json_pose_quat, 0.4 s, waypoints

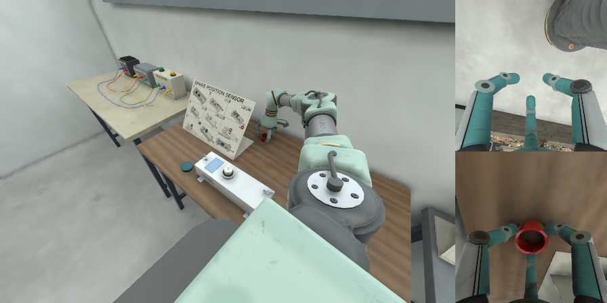R 398 -701 23, 0 0 -100, 29 96 0, 53, tips 0 -34 146, 30 17 147, -32 18 147. L 322 340 160, 0 0 -100, -61 -79 0, 45, tips 0 31 147, 26 -15 147, -26 -16 146. Base. Head -46 46. Camera 81 -59 598, 49 -50 -72, -72 -70 0
{"right": {"position": [0.398, -0.701, 0.023], "rotation": [0.002, 0.146, 0.989, 0.000], "gripper": 0.053, "thumb": [0.000, -0.034, 0.146], "index": [0.030, 0.017, 0.147], "middle": [-0.032, 0.018, 0.147]}, "left": {"position": [0.322, 0.340, 0.160], "rotation": [0.000, 0.946, -0.323, 0.000], "gripper": 0.045, "thumb": [0.000, 0.031, 0.147], "index": [0.026, -0.015, 0.147], "middle": [-0.026, -0.016, 0.146]}, "base": [0.000, 0.000, 0.000], "head": [-0.797, 0.799]}

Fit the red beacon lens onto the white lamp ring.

{"right": {"gripper": 0.034, "thumb": [0.000, -0.022, 0.144], "index": [0.015, 0.009, 0.142], "middle": [-0.017, 0.009, 0.142]}, "left": {"gripper": 0.046}}
